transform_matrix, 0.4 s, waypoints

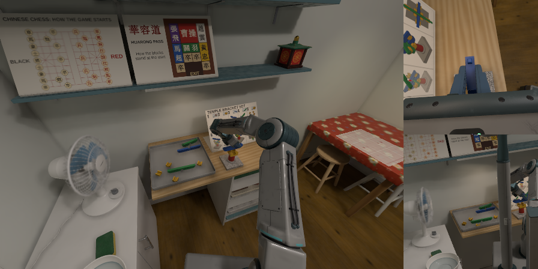R 712 -30 144, 25 -62 -75, -93 -36 -1, 15. Base. Camera 11 155 745, 80 5 -60, 6 -100 0
matrix: 0.266 -0.931 0.249 0.712 -0.696 -0.364 -0.619 -0.030 0.667 -0.009 -0.745 0.144; gripper: 0.015
base: 0.000 0.000 0.000

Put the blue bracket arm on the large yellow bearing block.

matrix: 0.271 -0.929 0.252 0.712 -0.695 -0.370 -0.617 -0.032 0.666 -0.007 -0.746 0.138; gripper: 0.009
